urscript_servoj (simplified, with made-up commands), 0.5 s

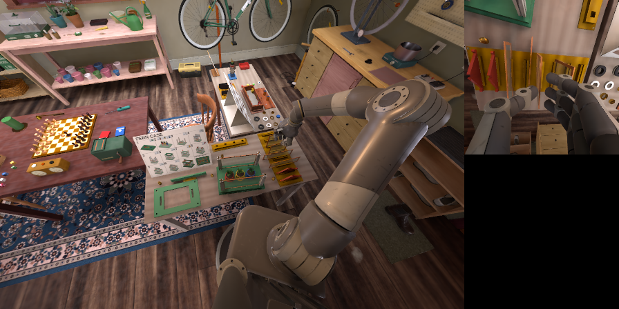R joints 25 49 36 100 -50 44 -14, 648 39 177, 10 6 -99, 83 54 11, 12, tips 0 -19 176, 30 17 178, 0 17 178, -30 17 178. Torso joints 893. Base. Head 16 58. Camera 6 176 947, 50 15 -85, 28 -96 0
servoj([0.4338, 0.8491, 0.6312, 1.7441, -0.8780, 0.7743, -0.2430])
rq_move(235)
set_thumb([0.000, -0.019, 0.176])
set_index([0.030, 0.017, 0.178])
set_middle([0.000, 0.017, 0.178])
set_ring([-0.030, 0.017, 0.178])
set_torso([0.893])
set_base([0.000, 0.000, 0.0000])
set_head([0.2817, 1.0208])

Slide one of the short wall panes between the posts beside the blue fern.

servoj([0.4004, 0.9089, 0.5818, 1.7397, -0.9002, 0.6989, -0.1926])
rq_move(244)
set_thumb([0.000, -0.015, 0.176])
set_index([0.030, 0.013, 0.178])
set_middle([0.000, 0.013, 0.178])
set_ring([-0.030, 0.012, 0.178])
set_base([0.000, 0.000, 0.0003])
set_head([0.2797, 1.0208])
